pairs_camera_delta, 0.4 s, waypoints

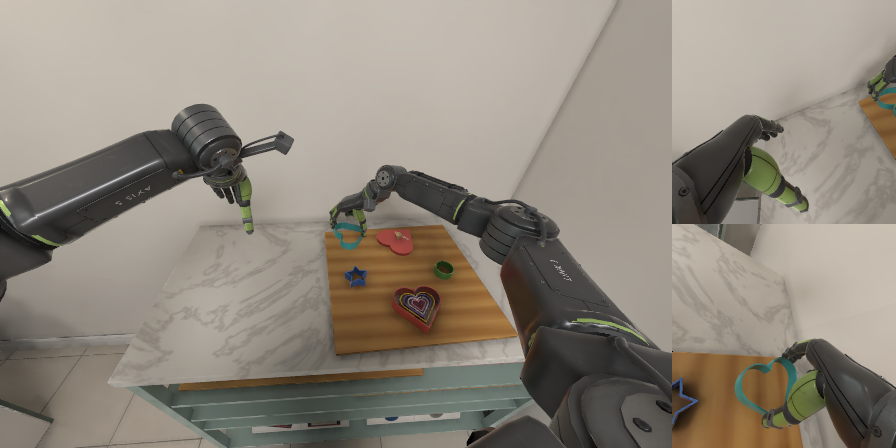R 40 14 764, -1 77 63, -89 -29 35, 88, tips 15 -4 125, 24 98 125, 6 100 125, -9 41 57, -21 41 52. L -193 -26 524, 0 78 63, 37 58 -72, 96, tips 15 12 123, 21 -106 124, 4 -106 125, -13 -107 122, -28 -104 102. Base. Camera 583, 0 -78 -63

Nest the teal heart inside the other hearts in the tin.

R: position x=+41 y=+19 z=-28 rotation rx=-0.4 ry=+22.2 rz=+18.9 grip=-14 thumb thumb_x=+0 thumb_y=+13 thumb_z=+1 index index_x=+0 index_y=-6 index_z=+1 middle middle_x=+0 middle_y=-5 middle_z=+1 ring ring_x=+0 ring_y=+0 ring_z=+0 little little_x=+0 little_y=+0 little_z=+0 | L: position x=+1 y=+0 z=+0 rotation rx=+0.1 ry=+0.0 rz=+0.0 | base forward=+0 left=+0 turn_left=+0.0
